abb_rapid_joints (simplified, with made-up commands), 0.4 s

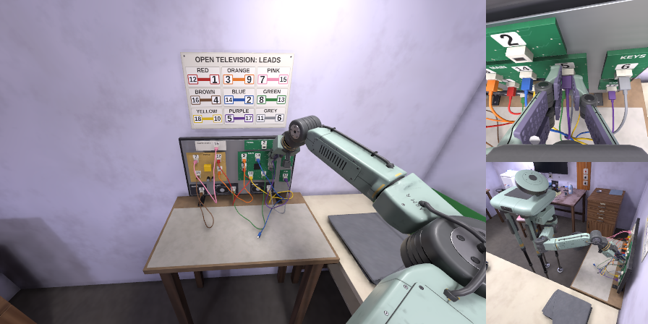R joints 71 108 -76 89 100 -58 27, 877 -173 265, 70 16 -70, 2 -98 -20, 13. Torso joints 606. Base. Head -3 27. Camera 247 -5 565, 89 -5 -45, -5 -100 0
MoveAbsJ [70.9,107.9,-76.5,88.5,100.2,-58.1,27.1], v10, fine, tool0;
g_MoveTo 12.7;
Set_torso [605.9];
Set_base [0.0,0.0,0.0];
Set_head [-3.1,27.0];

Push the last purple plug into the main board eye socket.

g_MoveTo 27.7;
